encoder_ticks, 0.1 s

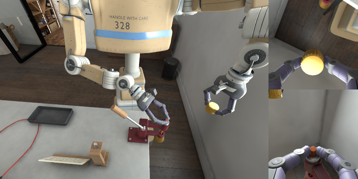R joints 31 7 -61 86 -8 -31 124, 463 102 170, 58 69 -43, 77 -64 0, 6, tips 0 -12 146, 0 11 146. L joints 107 25 -117 76 -75 19 161, 466 280 244, 0 0 -100, -94 -35 0, 31, tips 0 23 145, 0 -24 146. Torso joints 627. Base. Camera 724 -80 619, -71 11 -70, 11 99 4
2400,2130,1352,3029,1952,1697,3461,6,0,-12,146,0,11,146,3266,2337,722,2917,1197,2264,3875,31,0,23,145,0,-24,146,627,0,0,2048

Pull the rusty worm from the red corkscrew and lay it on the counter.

2401,2130,1353,3034,1950,1691,3462,0,0,0,140,0,-6,137,3267,2337,722,2918,1196,2264,3875,16,0,-8,130,0,22,120,627,0,0,2048
